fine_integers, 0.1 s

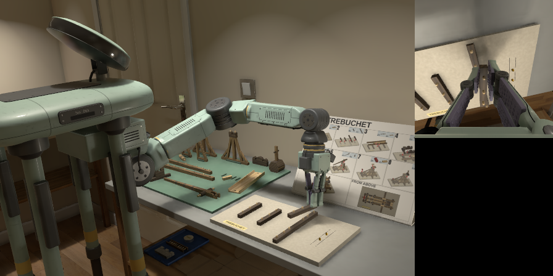R 534 -486 902, -19 -9 -98, -18 -98 12, 13. Base. Camera -460 -1110 1454, 65 71 -28, 71 -69 -8
53359,-48559,90193,30096,-2951,-2719,1342,0,0,0

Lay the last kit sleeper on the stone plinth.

51631,-53782,88593,30023,-858,-2481,50,4,2,1
